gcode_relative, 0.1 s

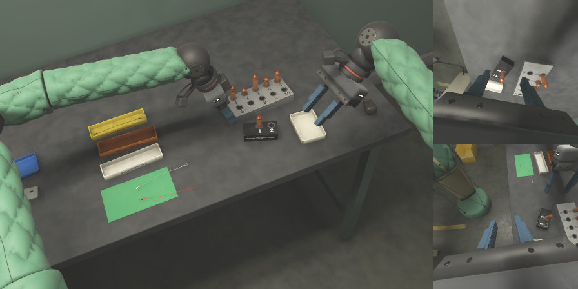R 807 152 247, -57 35 -75, 45 89 7, 38. L 795 400 134, 25 -26 -93, 61 79 -5, 65. Camera 154 -126 1043, 46 42 -79, 58 -81 -10

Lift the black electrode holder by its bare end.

T1 G91 G1 X7.8 Y19.2 Z-5.5 A1.2 B3.2 C-1.8 S38.0
T2 G91 G1 X7.6 Y-2.9 Z-10.9 A-1.2 B-2.0 C-3.4 S64.8
